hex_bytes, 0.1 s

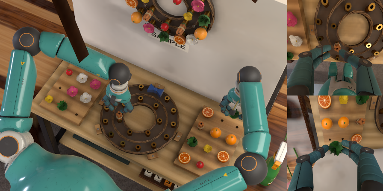R 347 1476 814, -1 100 0, -88 -1 47, 32, tips 0 -25 145, 12 24 146, -12 25 146. L -66 1506 849, -4 100 3, 87 5 -49, 21, tips 0 19 144, 12 -18 145, -12 -20 146. Base. Camera 2428, 1 86 51, 100 -2 0

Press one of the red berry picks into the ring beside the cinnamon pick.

8518BC805800800800DD680080080080080780C80080080083B6FE7ED7ED80486DC008008128068007F48028007F2802800800800
